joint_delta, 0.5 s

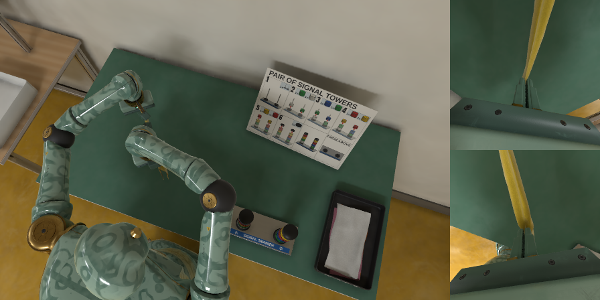R joints 129 -10 -106 79 149 -93 65, 430 117 1004, 1 -1 -100, 71 -71 1, 2. L joints 96 39 -66 82 138 -142 -38, 576 259 1001, 0 0 -100, -71 71 0, 2. Torso joints 250. Base. Camera 234 -239 2005, 32 15 -94, 42 -91 0

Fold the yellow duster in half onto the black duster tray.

R501497500498502498501502 L499503501503500500499501 B512372454
